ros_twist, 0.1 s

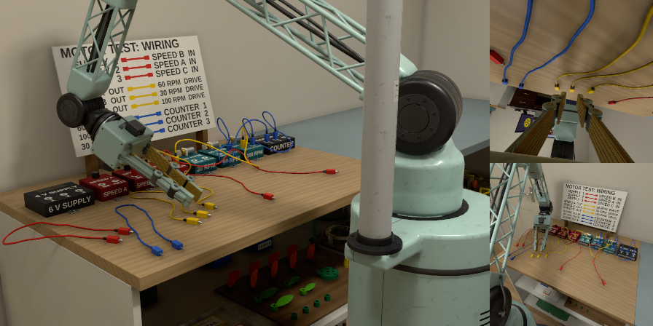R 500 183 53, -79 -30 -53, 35 -94 0, 30. Camera -522 988 489, 69 -67 -27, -70 -71 -2

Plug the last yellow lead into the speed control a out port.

twist: {linear: {x: -0.027, y: -0.006, z: -0.028}, angular: {x: 0.00, y: 0.00, z: 0.00}}
gripper: {position: 0.030}
